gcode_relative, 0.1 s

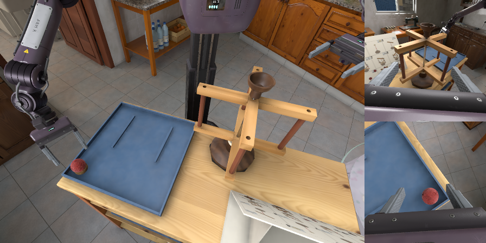R 464 -576 125, 44 30 -84, 56 -83 -1, 86. L 377 290 361, 30 -92 -26, -95 -31 0, 110. Base. Camera 830 -241 690, -63 9 -77, 13 99 1

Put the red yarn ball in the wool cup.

T1 G91 G1 X0.3 Y-4.4 Z-3.4
